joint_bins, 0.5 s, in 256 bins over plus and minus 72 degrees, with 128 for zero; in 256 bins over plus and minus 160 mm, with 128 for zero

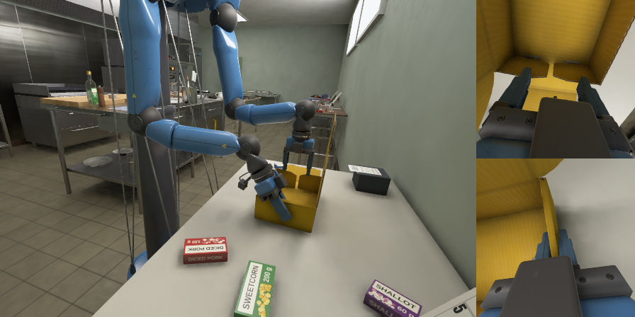R joints -13 -11 98 -9 -51 15, 488 -152 39, 60 1 -80, 1 -100 0, 15. L joints -16 8 94 0 -102 -75, 465 104 86, 0 0 -100, -100 2 0, 78. Torso joints 770. Base. Camera 578 -750 400, -37 87 -32, 91 40 5

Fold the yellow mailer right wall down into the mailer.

128 128 125 129 130 127 32 128 128 128 128 128 128 213 128 128 128 128
